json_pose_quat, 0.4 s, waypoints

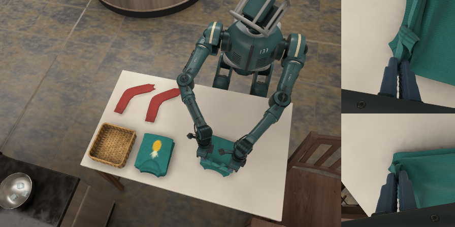R 668 -113 62, 29 10 -95, -96 9 -28, 5. L 687 27 56, 27 -15 -95, -95 10 -29, 5. Base. Camera 1095 -58 1407, -42 -20 -88, -28 96 -8
{"right": {"position": [0.668, -0.113, 0.062], "rotation": [0.139, -0.670, 0.726, -0.062], "gripper": 0.005}, "left": {"position": [0.687, 0.027, 0.056], "rotation": [0.054, -0.656, 0.738, -0.147], "gripper": 0.005}, "base": [0.000, 0.000, 0.000]}

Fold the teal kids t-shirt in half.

{"right": {"position": [0.649, -0.115, 0.071], "rotation": [0.116, -0.671, 0.732, -0.033]}, "left": {"position": [0.668, 0.025, 0.066], "rotation": [0.047, -0.658, 0.739, -0.137]}}
